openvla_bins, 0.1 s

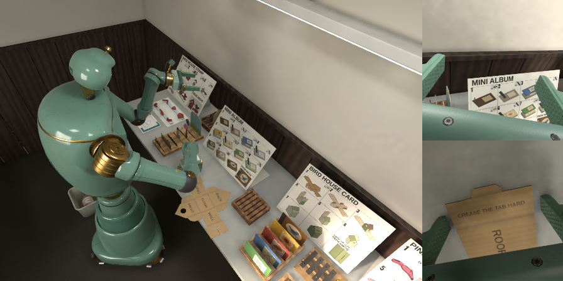R -121 187 1456, -6 69 72, 91 -27 33, 110. L -81 -299 1288, 94 2 35, 23 72 -66, 110. Base. Camera 1981, 6 -69 -72

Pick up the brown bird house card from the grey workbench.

128 128 128 129 128 128 255 128 128 128 128 128 128 255 128 128 128
